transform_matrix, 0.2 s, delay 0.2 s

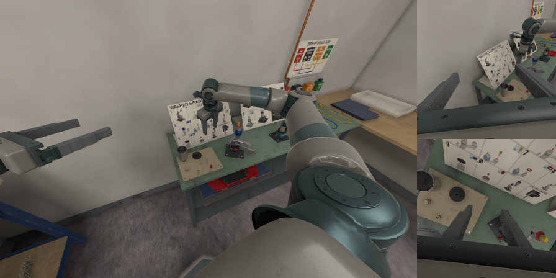R 606 -424 193, 18 -14 -97, 7 -99 15, 64. L 582 36 435, 50 -82 -28, -84 -53 6, 128. Camera 122 -51 687, 58 -44 -68, -60 -80 0
right matrix: 0.981 0.067 0.183 0.606 0.093 -0.986 -0.138 -0.424 0.171 0.153 -0.973 0.193; gripper: 0.064
left matrix: 0.195 -0.844 0.500 0.582 -0.209 -0.534 -0.820 0.036 0.958 0.055 -0.281 0.435; gripper: 0.128

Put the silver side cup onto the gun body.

right matrix: 0.818 0.574 0.041 0.635 0.575 -0.818 -0.023 -0.297 0.020 0.042 -0.999 0.157
left matrix: 0.194 -0.844 0.500 0.582 -0.208 -0.533 -0.820 0.037 0.959 0.055 -0.279 0.435
